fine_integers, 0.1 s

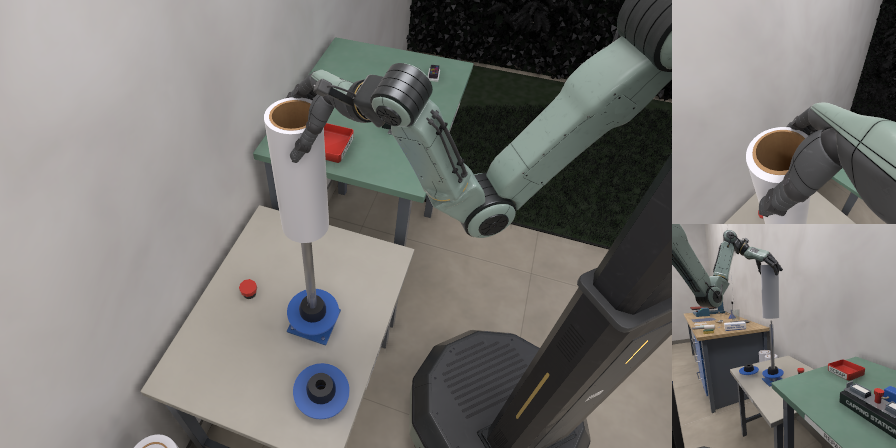R 335 512 702, 27 56 -78, 94 -31 10, 104, tips 18 -8 148, 26 124 149, 4 108 151, -16 112 145. Base. Camera -367 730 1300, 59 -25 -77, -40 -91 -2
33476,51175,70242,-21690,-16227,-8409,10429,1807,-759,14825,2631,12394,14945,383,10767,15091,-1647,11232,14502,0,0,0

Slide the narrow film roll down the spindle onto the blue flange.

33263,50993,70031,-21660,-16238,-8526,8894,2175,2447,15132,2597,10659,15384,497,9499,14988,-1647,11250,14501,-19,0,1
